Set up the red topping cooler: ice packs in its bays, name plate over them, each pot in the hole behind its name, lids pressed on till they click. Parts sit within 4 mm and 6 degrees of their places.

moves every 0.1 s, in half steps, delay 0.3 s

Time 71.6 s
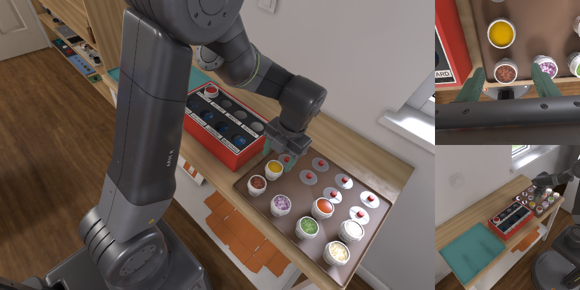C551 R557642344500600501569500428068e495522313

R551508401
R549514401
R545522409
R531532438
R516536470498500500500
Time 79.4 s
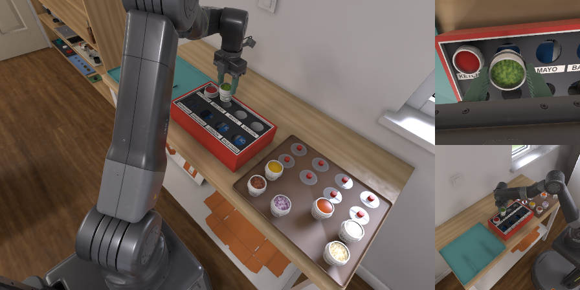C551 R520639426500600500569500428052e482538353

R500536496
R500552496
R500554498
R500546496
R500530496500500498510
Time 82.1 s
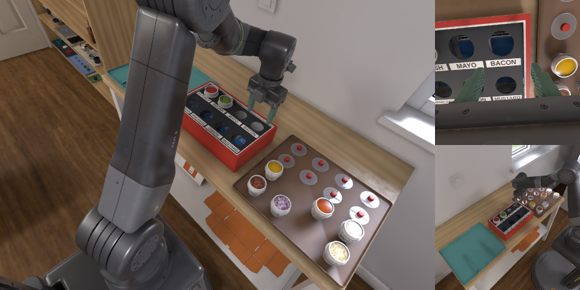C551 R549638386499600501569501428068e494528332

R565504409
R563504409
R563506409
R563506409
R565506411
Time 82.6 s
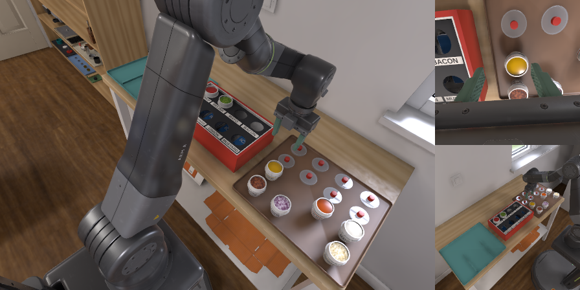C551 R567640362499600501569501428068e502528323

R565506411
R563506411
R563504409
R563504409
R563506411
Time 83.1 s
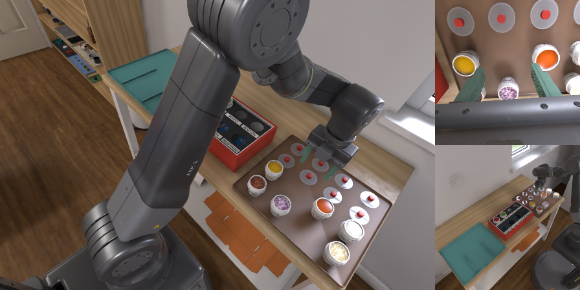C551 R584642339499600501569501428068e512530315

R561508411
R561516411
R557522419
R537530446
R516532474
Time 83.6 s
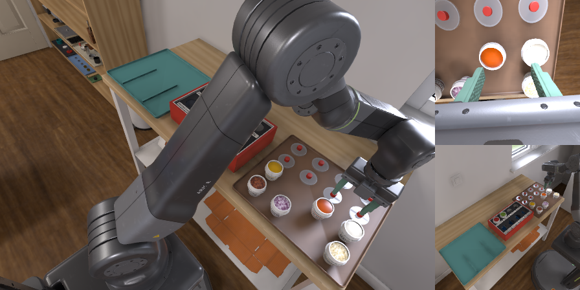C551 R602645314499600501569501428068e525535307

R502520492
hold
R498498500
hold
hold
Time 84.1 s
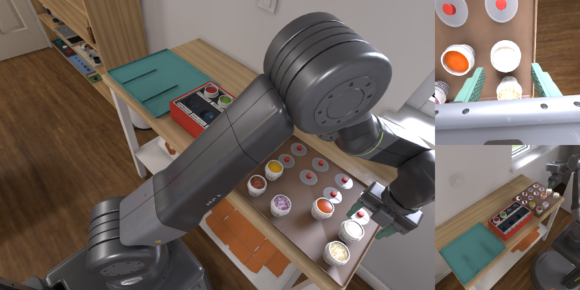C551 R607651307500600500569501428068e531539304

hold
R496498502
R494498504
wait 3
R498512502
R498528504
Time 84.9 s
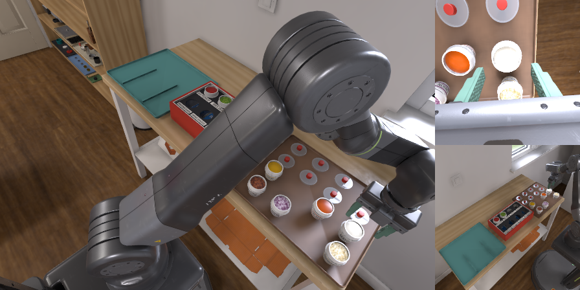C551 R607651307500600500569500428068e531539304

R498544504
R498552504
R496544502
R496528500
R498512500
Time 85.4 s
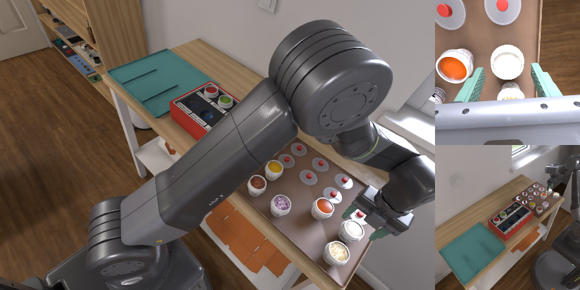C551 R607660308499600500569501428068e535543306

hold
hold
R496498500500500498478
hold
hold
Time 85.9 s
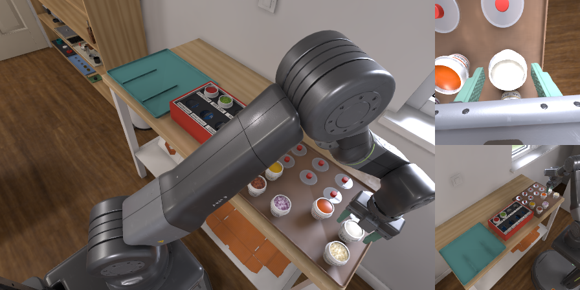C551 R607664308500600500569500428068e537545306

hold
R498500500
hold
hold
R498500500500500500490
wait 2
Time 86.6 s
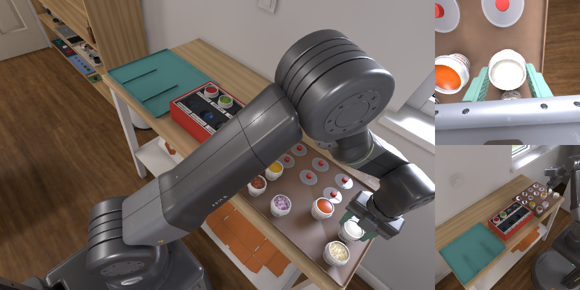C551 R607664308500600500569500428052e537545306

R498478500
R496454502
R486426514
R476414530
R459426556
R443452577
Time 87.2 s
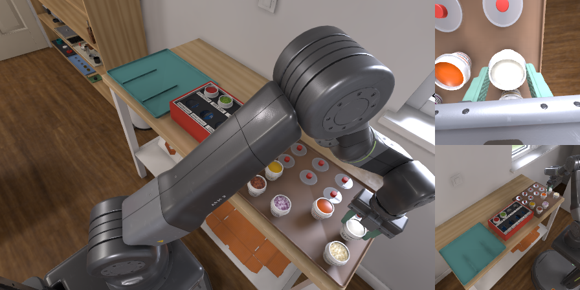C551 R607658308500600500569500428052e532541306

R435472589
R433480591
R433484591
R433486591
R433486593
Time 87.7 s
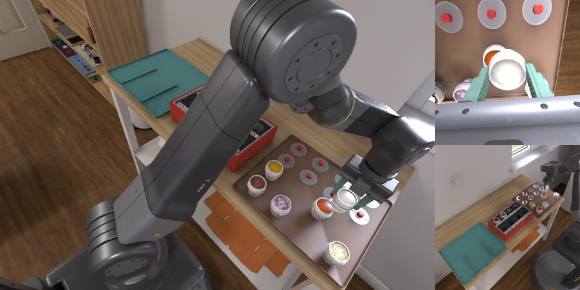C551 R594644327500600500569500428052e518532312

R433486591
R433486591
R433486591
R433486591
R433486591
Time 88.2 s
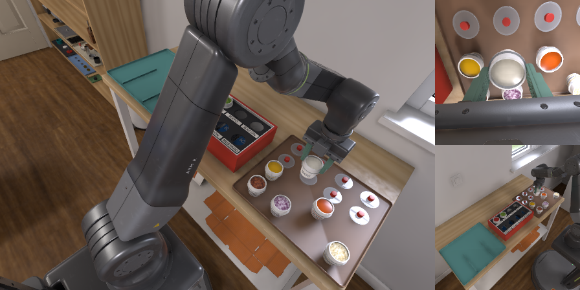C551 R576640351500600500569500428052e506528321

R435486591
R435486591
R435486591
R433486591
R435488591
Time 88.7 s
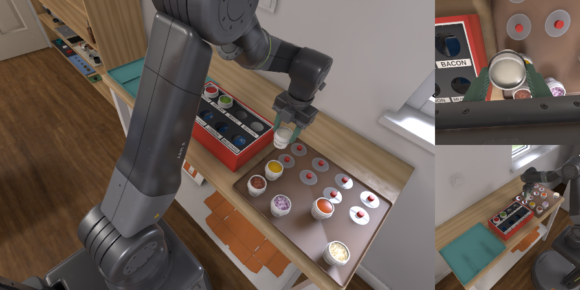C551 R559637376500600500569500428052e497528329

R435490589
R435494589
R439502585
R457518559
R478528528
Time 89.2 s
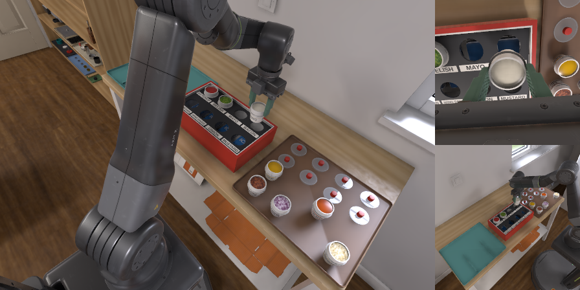C551 R541634401500600500569500428052e489531339

R492520508
hold
R500498496
hold
hold
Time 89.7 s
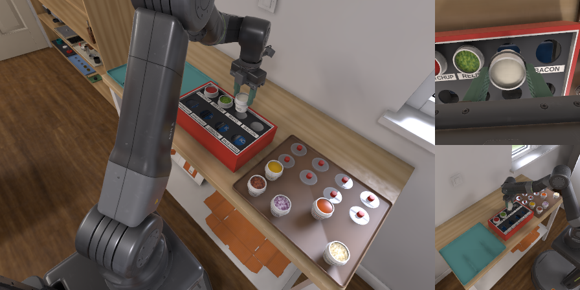C551 R533639412500600500569500428052e488534345

hold
R502498496
R502498494
hold
hold
R500498498
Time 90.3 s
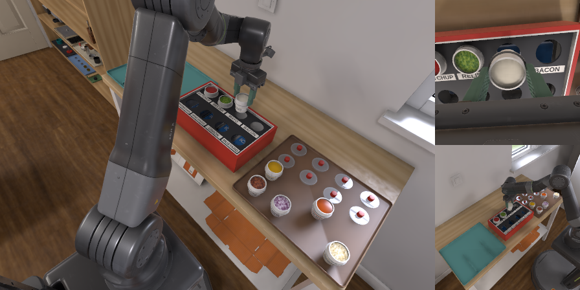C551 R534639412500600500569500428052e488534345

hold
R500506498
R500522498
R500540498
R500554496
R500554496
R500542498
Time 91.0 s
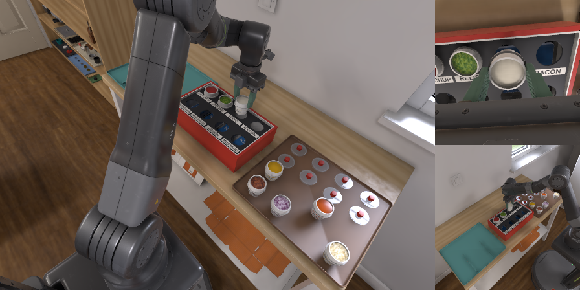C551 R534644412500600500569500428052e489536347

R498524498500502500510
R498510496500500500508
R500502496500500500500
R500500498
hold
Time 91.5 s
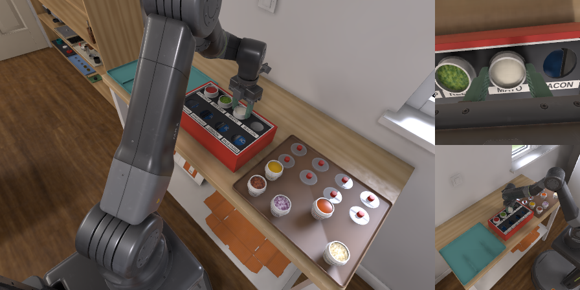C551 R534653412500600500569500428060e490539351

hold
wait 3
R500480498
R500458496
R500430490
R502416478500500500508
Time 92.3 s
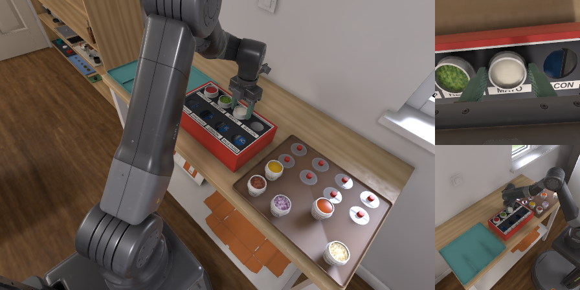C551 R534653412500600500569500428060e490539351

R507432446
R511464412
R513490396
R511504392
R511512392
